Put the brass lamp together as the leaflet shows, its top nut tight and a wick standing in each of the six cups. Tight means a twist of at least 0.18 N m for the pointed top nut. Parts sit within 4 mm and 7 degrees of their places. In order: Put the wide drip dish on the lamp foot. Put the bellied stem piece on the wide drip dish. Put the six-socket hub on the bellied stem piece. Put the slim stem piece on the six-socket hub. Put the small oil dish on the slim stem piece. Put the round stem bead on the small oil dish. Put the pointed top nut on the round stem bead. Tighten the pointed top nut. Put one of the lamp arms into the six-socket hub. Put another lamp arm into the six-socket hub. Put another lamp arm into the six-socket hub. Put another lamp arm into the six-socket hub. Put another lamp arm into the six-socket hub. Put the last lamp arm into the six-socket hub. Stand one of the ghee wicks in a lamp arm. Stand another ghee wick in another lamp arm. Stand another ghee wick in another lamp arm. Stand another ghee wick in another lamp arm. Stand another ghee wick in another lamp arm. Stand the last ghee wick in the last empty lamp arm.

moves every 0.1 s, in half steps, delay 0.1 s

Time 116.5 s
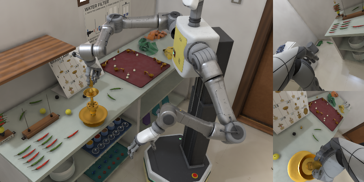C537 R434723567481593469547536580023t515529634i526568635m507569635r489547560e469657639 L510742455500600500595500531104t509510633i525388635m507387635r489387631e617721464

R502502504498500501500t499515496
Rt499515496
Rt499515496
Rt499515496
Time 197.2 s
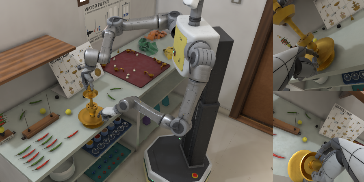C537 R432729563521594472444534575038t514524634i526577635m507578636r489543571e469662640 L457788552487599504595513473000t527415602i531381630m506457570r489459564e566749504

R502498499500482500500
R499498498500464500500
R499500498498444501500 Li498517505
R497500499498426501500
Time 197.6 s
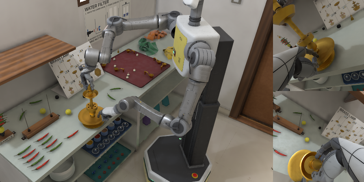C537 R432729563525594476433534566038t514524634i526577635m507578636r489543571e469662641 L457788552487599504595513473000t527415602i531381630m506457570r489459564e566749504

R498500496500418500500e499492522
R498500496500428500500 Li498517505
R500498496498442501500
R501498497498456501500
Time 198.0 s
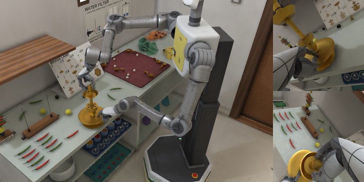C537 R432729563534594493408534520038t514524634i526577635m507578636r489543571e469660646 L457788552487599504595513473000t527415602i531381631m506457570r489459564e566750504

R500500500498470501500 Li498516505
hold
R503500501499498498500
hold
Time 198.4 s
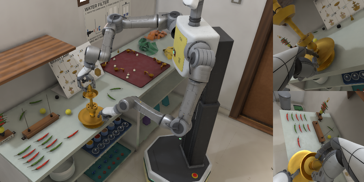C537 R432729563534594501406534497038t514524634i526577635m507578636r489543571e469660648 L457788552487599504595513473000t527415602i531381631m506457570r489459564e566749504

R500498500500500500500
Rt500501500i500499500m500498500
Rt501504500i500495500m500494500
hold
Rt501504500i500495500m500494500
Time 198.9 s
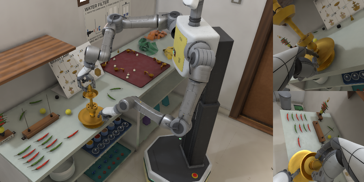C537 R432729562534594501406534497035t514525634i526576635m507576636r489543571e469660648 L457788552487599504595513473000t527415602i531381631m506457570r489459564e566749504

Rt501503500i500495500m500499499
R500500500t500503500i500495500
Rt501503500i500495500m500500499
Rt500506499i499497499m500496499
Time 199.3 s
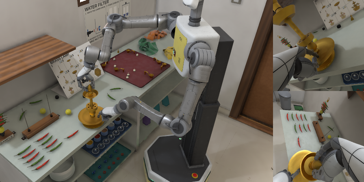C537 R432729562534594501406534497026t515529634i526570635m507573635r489543571e469660648 L457788552487599504595513473000t527415602i531382631m506457570r489459564e566749504

Rt502520494i498491497m499490497r500500498
R501500502500502500500t503532487i497485494m499484493r500500497 Li499516505
Rt504536484i497482493m499482492r500500497
Rt504538482i497481492m499480491r500500497
R501498502500502500500t504538482r500500497
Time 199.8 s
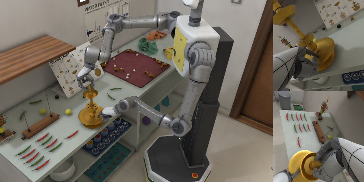C537 R432729562534594500406534498022t516532633i526568635m507571635r489543568e469661648 L457788552487599504595513473000t527415602i531381631m506457570r489459564e566749504

R499498503500504500500t504538483r500500497 Li498515504
R499498503500508500500t504538483i497481493r500501497
R500498504500512500500t504538483r500501497
R500498504500516500500t504538483r500501497
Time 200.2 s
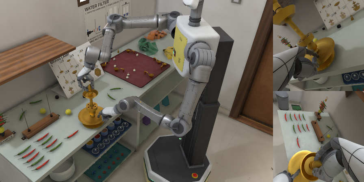C537 R432729562534594498406534503021t516532633i526568635m506571635r489544564e469661648 L457788552487599504595513473000t527415602i531381631m506457570r489459564e566749504

R500500504502522499500t504538482r500501497e501496493
R500500504501526497500t504538482
R501498506499528498500t504538483r500501499
R501498506500530500500t503538483r500501499
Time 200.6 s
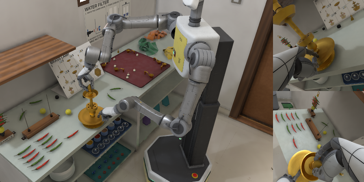C537 R432729562534594493408534517021t516532633i527567635m506572635r489545561e468660646 L457788552487599504595514473000t527415602i531381631m506457570r489459564e566750504

R501498506502530499500t503538483
R501498506501530497500t503538483
R503498505499530498500t503538483
R503498505500530500500t503538483
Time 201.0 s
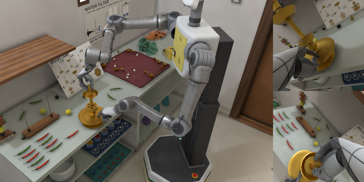C537 R432729562531594485415534539021t516532633i527567635m506572635r489546560e469661645 L457788552487599504595514473000t527415602i532381631m506457570r489459564e566750504

R503498507500528500500t503538483
R503498507499528498500t503538483
R503498507501530497500t503537482e501496488
R503498507501530497500t503537482 Li497515504
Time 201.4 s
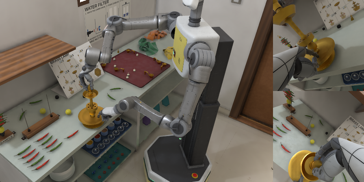C537 R432729563527594480423534554021t516532633i527567635m506572635r489546560e469662644 L457788552487599504595514473000t527415602i532382631m506457570r489459564e566750504

R504498505499530498500t503537482
R505498506499530498500t503537483
R505498506501526497500t503537483
R504498505501520497500t503537483
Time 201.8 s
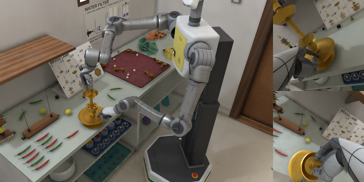C537 R432729563523594474436534569020t516533633i527567635m507572635r489546560e469662642 L457788552487599504595514473000t527415602i531381631m506457570r489459564e566749504

R504498505500516500500t503537483
R504498505499512498500t503537483
Rt503537483
R505498506499504498500t503537483
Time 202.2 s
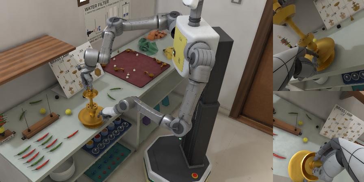C537 R431729563520594473443534575020t516533633i527566635m506572635r489546560e469662640 L457788552487599504595514473000t527415602i531381631m506457570r489459564e566749504

Rt502537483
Rt502537483
R502498504500500500500t502537483
Rt502537483
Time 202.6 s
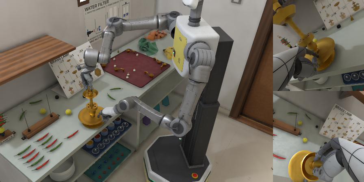C537 R431729563520594473443534575020t516533633i527566635m506572635r489546560e469662640 L457788552487599504595514473000t527415602i531381631m506457570r489459564e566749504

Rt502537483
Rt502537483
R501498502500500500500t502537483
Rt502537483
Rt502537483
